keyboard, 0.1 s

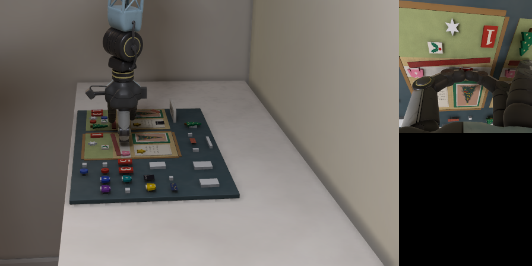R -197 669 1769, -1 100 7, -14 -7 99, 0, tips 0 -12 157, 30 119 162, 0 8 161, -30 124 157. Camera 1542, 1 34 94, 100 -3 0

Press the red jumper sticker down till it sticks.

> f4 ring 0 -1 1
